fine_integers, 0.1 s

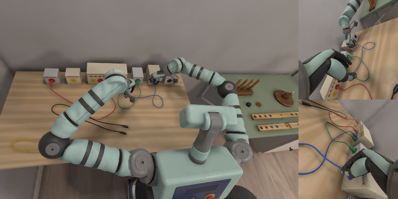R 645 51 850, -1 0 -100, 23 97 0, 4, tips 14 29 105, 16 40 104, 4 50 105. L 462 244 1002, 1 0 -100, -81 58 -1, 26, tips 13 -20 104, 18 -59 105, 3 -59 105. Base. Camera 2 339 1653, 53 -24 -81, -15 -97 19
64521,5111,84977,-3623,-31065,-25,364,1413,2884,10511,1636,4043,10368,375,4974,10468,46218,24377,100213,-14336,27903,-62,2619,1254,-2009,10438,1771,-5865,10499,314,-5911,10516,0,0,0

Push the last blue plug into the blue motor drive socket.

65495,4742,84690,-3766,-31197,-46,0,1360,3785,10261,1680,4043,10417,375,4830,10473,46488,24355,100104,-14349,27917,-33,2664,1215,-1946,10444,1810,-5905,10478,386,-5888,10513,-3,0,-1
